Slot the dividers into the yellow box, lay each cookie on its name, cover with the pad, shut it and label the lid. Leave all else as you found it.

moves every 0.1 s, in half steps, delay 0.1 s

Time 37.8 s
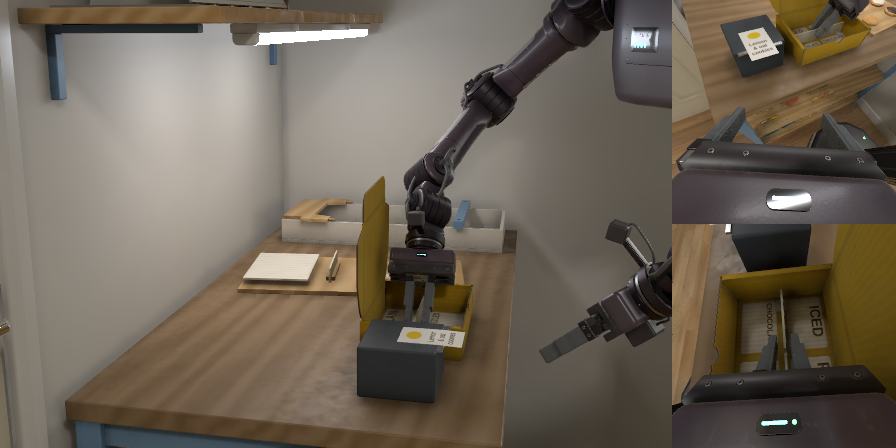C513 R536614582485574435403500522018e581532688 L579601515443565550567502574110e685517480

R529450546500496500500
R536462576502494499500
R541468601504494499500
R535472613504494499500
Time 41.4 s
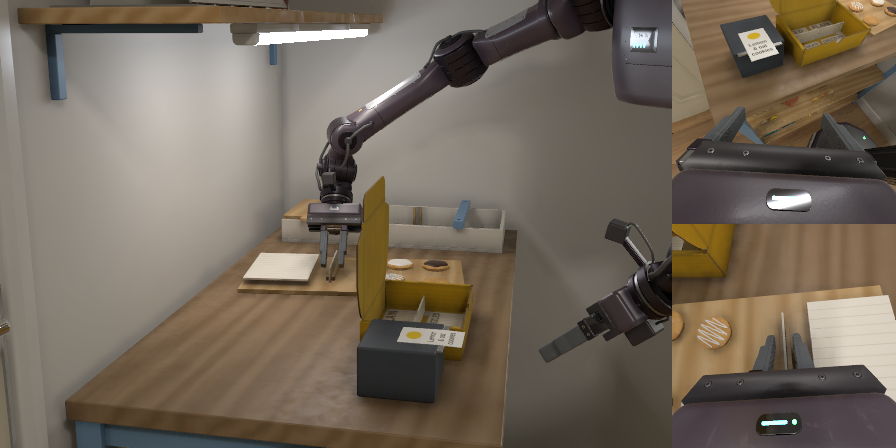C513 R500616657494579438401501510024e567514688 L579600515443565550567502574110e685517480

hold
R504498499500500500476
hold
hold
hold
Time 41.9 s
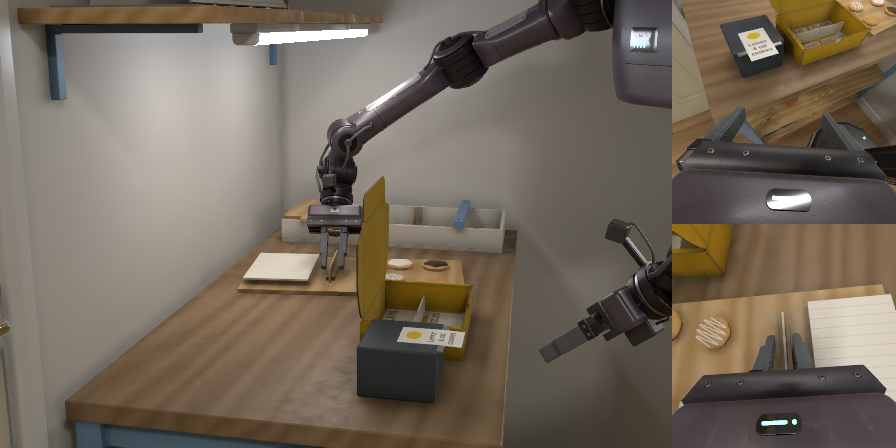C513 R500616658494579438401501510013e567514688 L579600515443565550567502574110e685517480

hold
hold
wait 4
R506496501
hold
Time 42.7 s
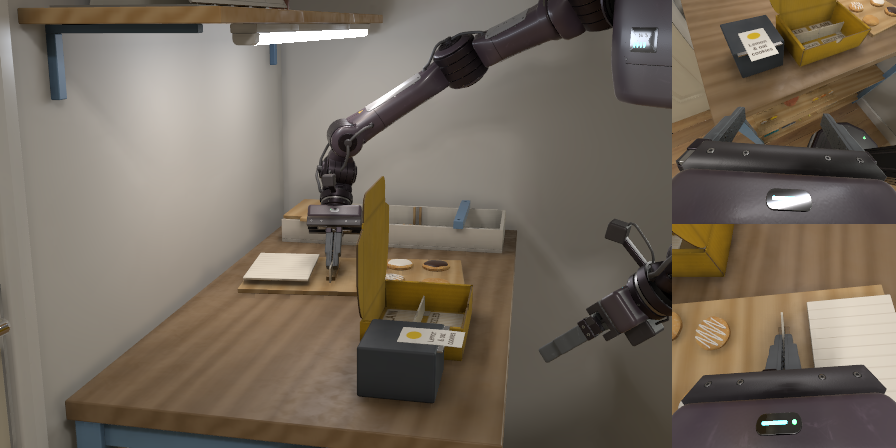C513 R500616657494579438401500510002e567514689 L579600515443565550567502574110e685517480

hold
R506480501
R506462501501502502500e509470534
R510450500
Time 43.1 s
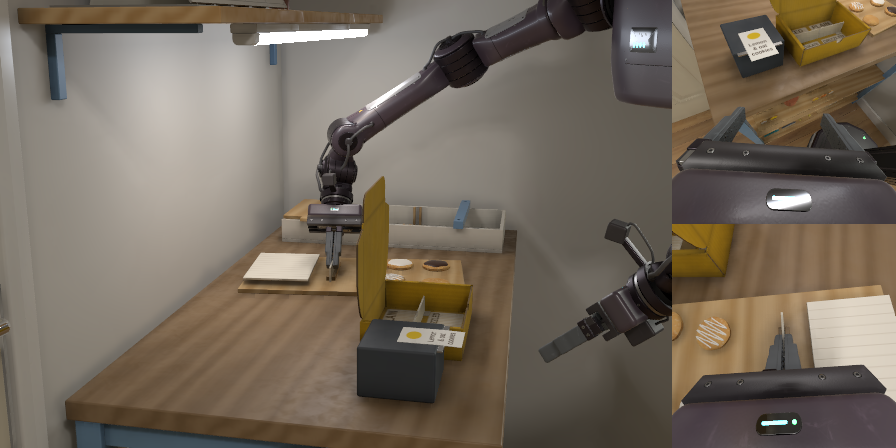C513 R500613658494579439401500511002e569511693 L578601515443565550567502574110e685517480

R519448498498504501500
R539462491499514498500
R558474486500522500500
R573476482498528501500
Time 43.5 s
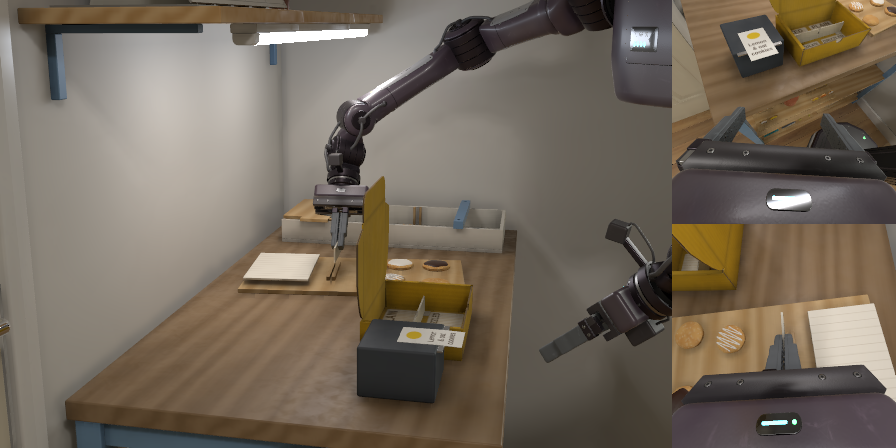C513 R506604657489579440402500518002e579503707 L579601515443565550567502574110e685517481

R589474476498534501500
R596474463498540501500
R595476446497550500500
R587482429497558500500
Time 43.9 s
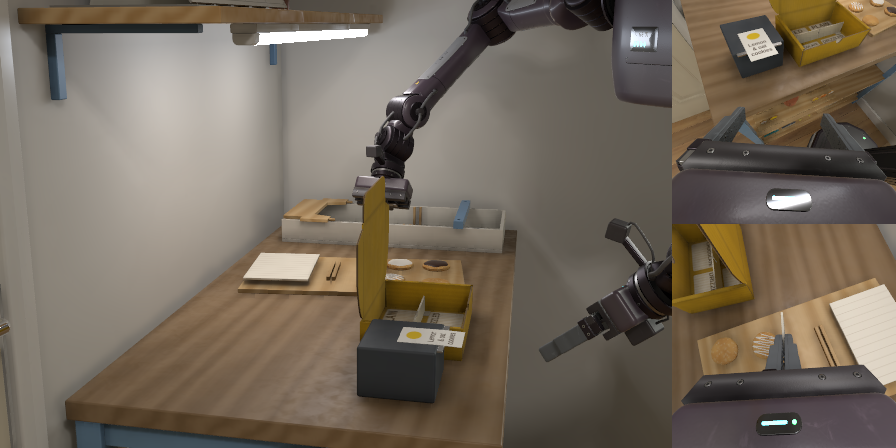C513 R524599651472579446411499545002e591488717 L579600515443565550567502574110e684517481

R573486415500562500500
R559490408500566500500
R548496404500570500500
R534500403500570500500
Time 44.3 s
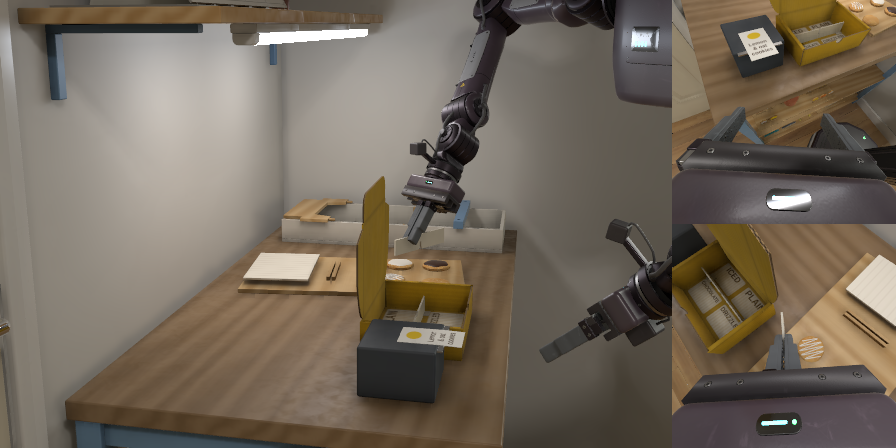C513 R539597632450579464443500582002e589497715 L579600515443565550567502574110e684517481

R518504398501568502500
R499508398501562502500
R478514400501556502500
R463518404500548500500
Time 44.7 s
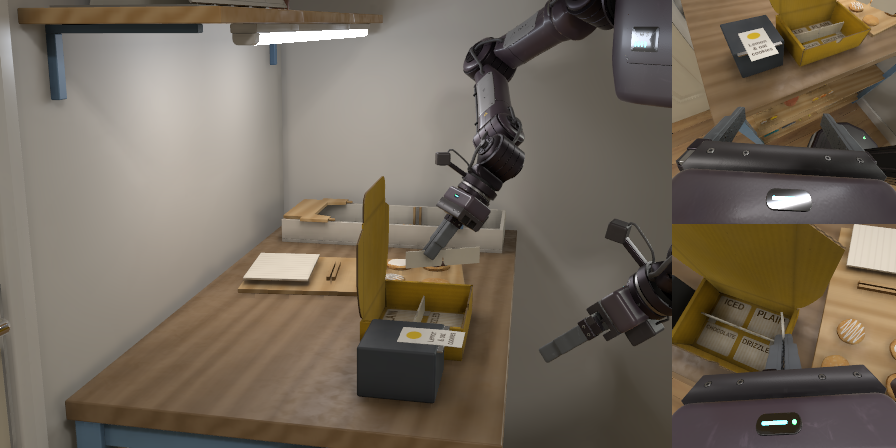C513 R541598609438578492488501599002e582528694 L579600515443565550567502574110e684517481

R455520410500542500500
R459516425500534500500
R471510446500522500500
R485506469500512500500
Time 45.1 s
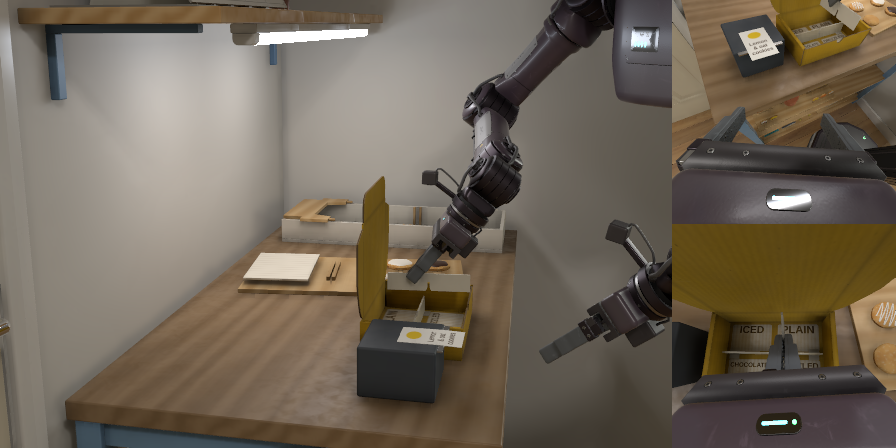C513 R532603590439579511518500598002e580541670 L579601515443565550567502574110e685517481

hold
R500498503498502501500
hold
R501500502500500500500
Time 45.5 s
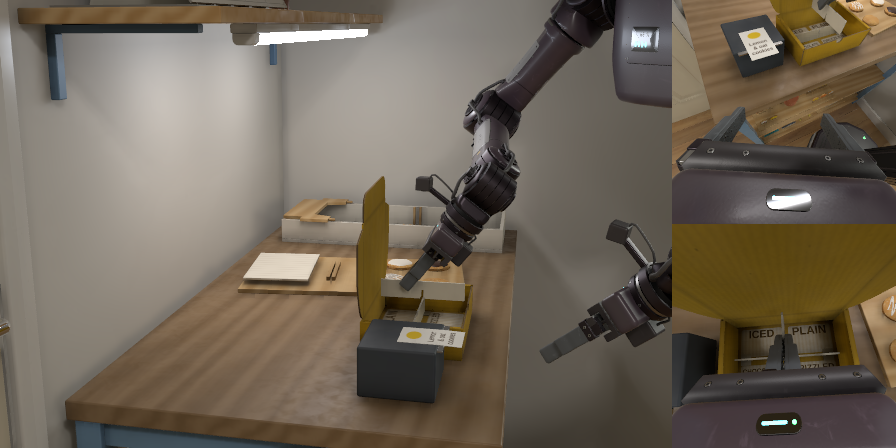C513 R530603588440578514523500597002e580542668 L579600515443565550567502574110e685517481

R500500500
hold
R500500503
R501504504
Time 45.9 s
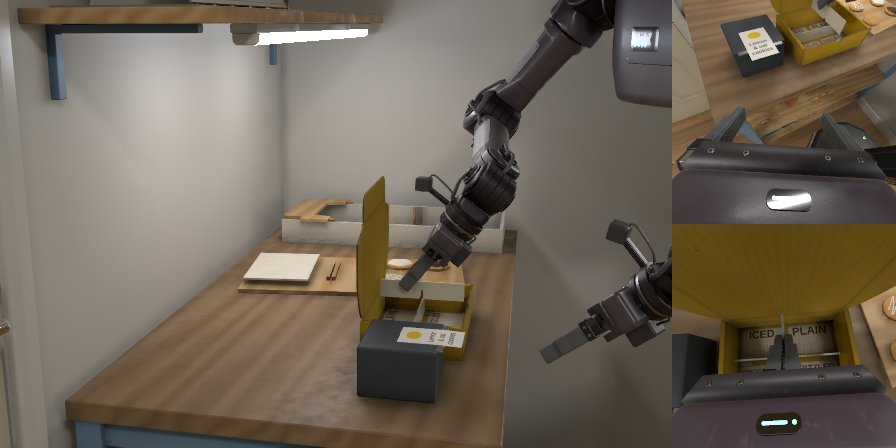C513 R530603588440579514522500597002e580542667 L579601515443565550567502574110e685517481

R498508504
R497510503
R497510503
R497510503
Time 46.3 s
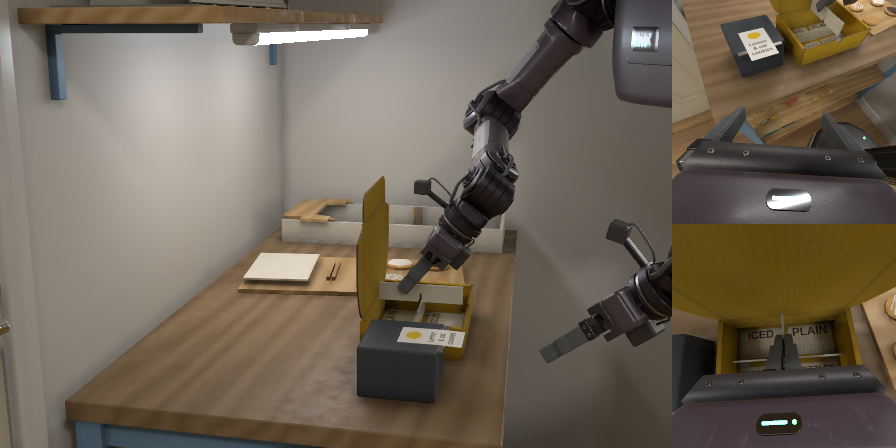C513 R529605588440579514523500597002e580542667 L579601515443565550567502574110e685517481

R497510503
R498510504499500498500
R498510504
R500510503
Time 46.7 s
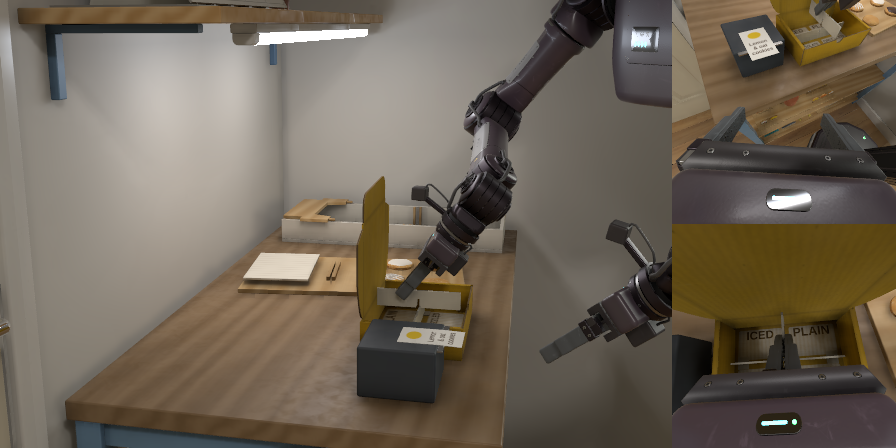C513 R528608588440579514523500597002e580543667 L579601515443565550567502574110e685517481

R501510502
R500510503
R500510503
R501508502
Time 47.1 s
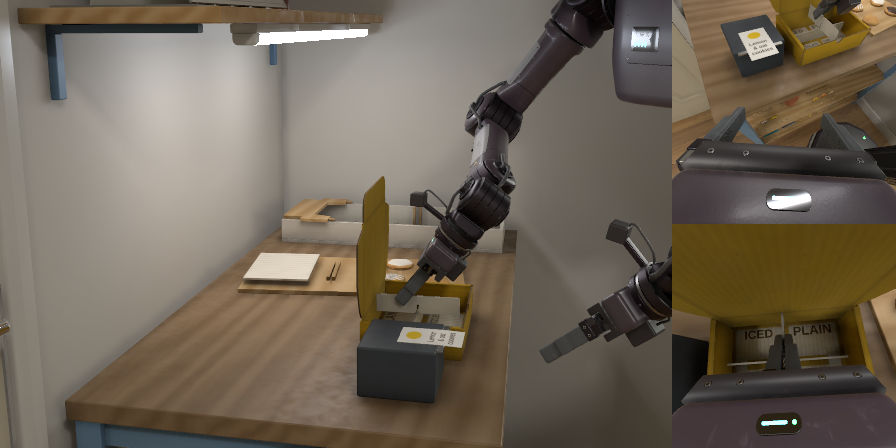C513 R528610588440579514523500597002e580543666 L579601515443565550567502574110e685517481

R501508502
R500510503
R500510503
R501510502
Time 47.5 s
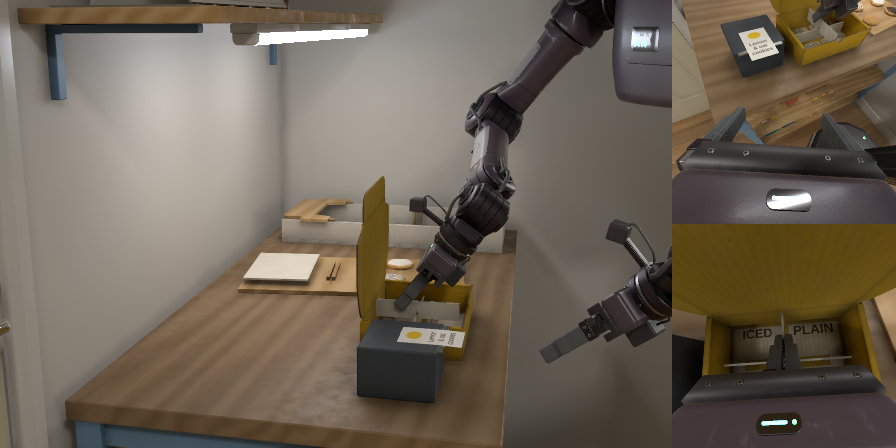C513 R528613588440579514522500597002e580543665 L579601515443565550567502574110e685517481

R501512502
R501512502
R503512503
R501510504
